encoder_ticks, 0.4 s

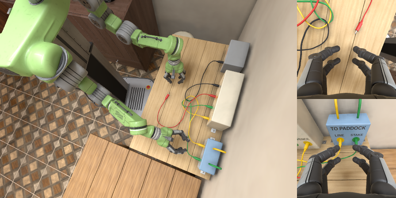R joints 29 -37 64 83 36 -67 89, 549 -389 953, 80 -17 -57, -20 -98 0, 31, tips 18 -24 147, 18 23 147, -18 24 146, -18 -24 147. L joints -24 -15 75 51 62 -132 78, 465 -36 917, 1 -25 -97, -100 -2 0, 32, tips 18 23 146, 18 -24 146, -18 -24 147, -18 24 147. Torso joints 711. Base. Camera 558 -413 1847, -23 25 -94, 97 16 -20
2381,1623,2776,2993,2452,1286,3057,31,18,-24,147,18,23,147,-18,24,146,-18,-24,147,1772,1878,2907,2627,2749,545,2935,32,18,23,146,18,-24,146,-18,-24,147,-18,24,147,711,0,0,2048

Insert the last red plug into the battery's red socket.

2399,1627,2779,2988,2463,1274,3047,31,18,-24,147,18,23,147,-18,24,147,-18,-24,147,1594,2014,2842,2522,2683,503,2872,32,18,23,146,18,-24,146,-18,-24,146,-18,24,147,711,0,0,2048
